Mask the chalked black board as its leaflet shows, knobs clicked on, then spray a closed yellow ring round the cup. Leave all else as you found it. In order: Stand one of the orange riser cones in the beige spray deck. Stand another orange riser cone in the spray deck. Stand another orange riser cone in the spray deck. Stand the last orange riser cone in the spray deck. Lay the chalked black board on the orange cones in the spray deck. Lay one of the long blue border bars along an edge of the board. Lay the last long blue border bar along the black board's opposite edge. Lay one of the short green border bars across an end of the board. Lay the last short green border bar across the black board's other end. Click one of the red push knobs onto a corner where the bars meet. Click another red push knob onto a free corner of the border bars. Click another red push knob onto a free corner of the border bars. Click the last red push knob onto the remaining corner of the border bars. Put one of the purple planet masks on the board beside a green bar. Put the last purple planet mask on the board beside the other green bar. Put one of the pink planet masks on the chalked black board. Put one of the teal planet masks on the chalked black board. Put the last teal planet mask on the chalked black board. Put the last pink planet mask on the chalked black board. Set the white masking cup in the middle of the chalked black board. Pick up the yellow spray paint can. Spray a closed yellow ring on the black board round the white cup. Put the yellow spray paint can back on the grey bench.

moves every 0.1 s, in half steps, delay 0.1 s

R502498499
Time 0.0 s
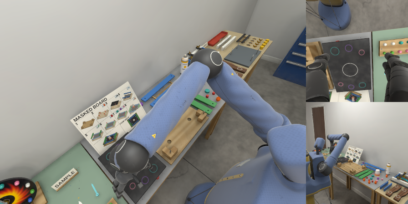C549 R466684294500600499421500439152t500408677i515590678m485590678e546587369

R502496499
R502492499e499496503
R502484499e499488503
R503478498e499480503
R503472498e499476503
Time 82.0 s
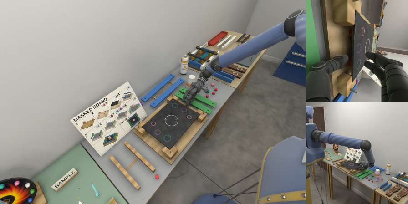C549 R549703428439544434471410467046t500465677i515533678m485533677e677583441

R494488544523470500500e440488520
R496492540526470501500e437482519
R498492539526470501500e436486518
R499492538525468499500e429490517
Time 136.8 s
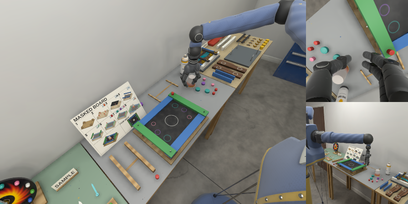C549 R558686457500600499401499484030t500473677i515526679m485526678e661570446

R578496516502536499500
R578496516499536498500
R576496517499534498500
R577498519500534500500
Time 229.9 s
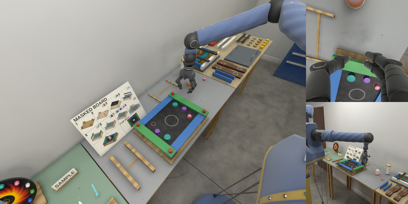C549 R549691449498600499586501449043t500466676i515532678m485532678e651568448

R573496578
R572496576
R573496578502502499500
R571496579
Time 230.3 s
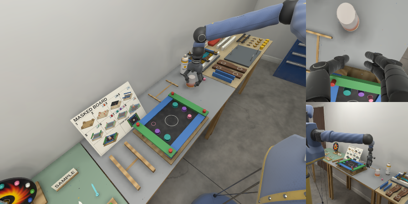C549 R565691467498600499586501449043t500466676i515532678m485532678e665570445

R571496579
R572496576502500499500
R572500576
R572506576
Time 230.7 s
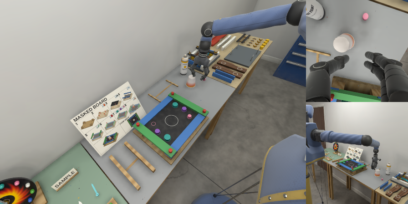C549 R580691484498600499585501448043t500466676i515532678m485532678e674571442

R568518574
R565534568
R553544557502500499500e485498507
R544548546
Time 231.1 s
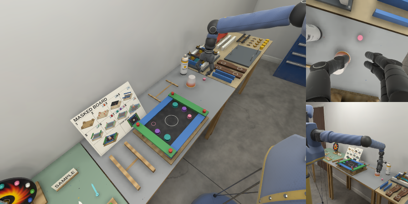C549 R594694499498600499585501448043t500466676i515532678m485532678e678572441

R529536532
R521530515
R509514506
hold
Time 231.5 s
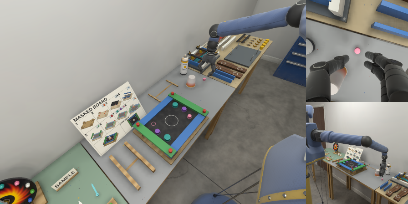C549 R602705509498600499586501448043t500466676i515532678m485532678e675573442

hold
hold
hold
R501512497t500504500i500496500m500495500e487516506
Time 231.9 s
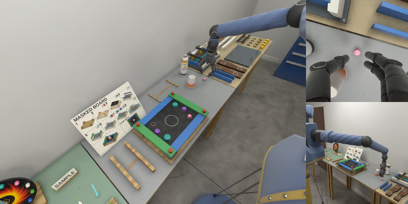C549 R603706510498600499585501448043t500466676i515532678m485532678e675573442

R499530498i500495500e479524508
R498542501t500504500
R498546501t500507499i500495499m500494499
R501542497t500501500i500499500m500499500
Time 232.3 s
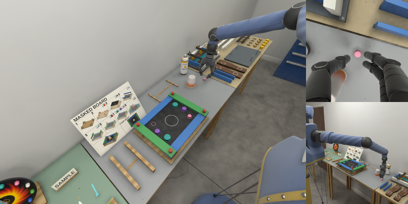C549 R602712510498600499586501448035t500470676i515528678m485528678e673576442

R500530496502500499500
R502514496m500502500
R502502496
hold
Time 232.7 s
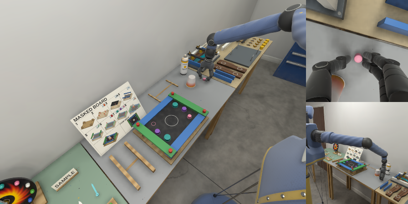C549 R602720510499600499585500448032t500472676i515526678m485526678e670578443

hold
hold
hold
Rt500504500i500496500m500495500
hold
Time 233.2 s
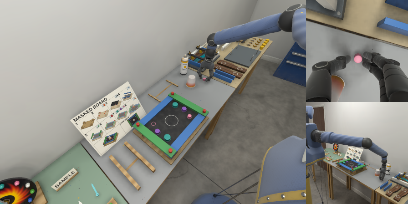C549 R602720510499600500585500448033t500471676i515527678m485527678e670578443

Rt500504500i500495500m500495500
Rt500504500i500495500m500495500
Rt500504500i500496500m500495500
Rt500504500i500495500m500495500
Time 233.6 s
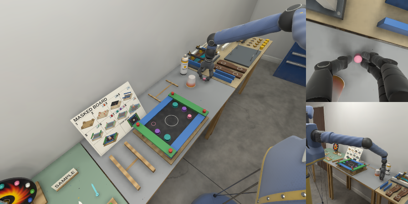C549 R602720510499600500585500448022t500477676i515521678m485521678e670578443

Rt500504500i500495500m500495500
Rt500504500m500495500
Rt500499500i500499500m500499500
Rt500505498i500496498m500496498
Rt500511496i500492497m500492497
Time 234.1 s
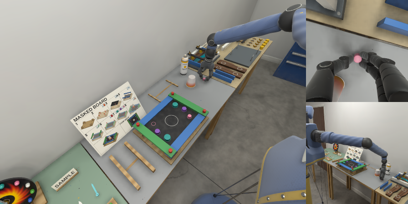C549 R602720510499600500585500448015t500479677i515517678m485517679e670578443

Rt500515494i500490496m500490496
R501484497
R500464496i500489496m500489496
R495442491
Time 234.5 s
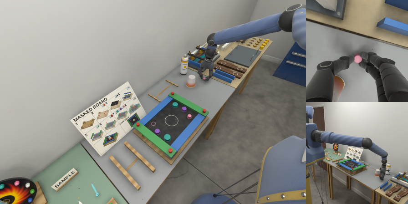C549 R602719510499600500585500448012t500481676i515516678m485516678e670578443

R489422486
R482408478
R475404471
R461416456497498499500e501480502
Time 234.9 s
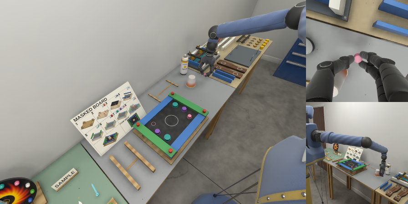C549 R601706509499600500585501448012t500481676i515516678m485516678e676575441

R444438438497494499500e486482504
R431462425499490498500
R428484420499488498500
R427496418498488501500
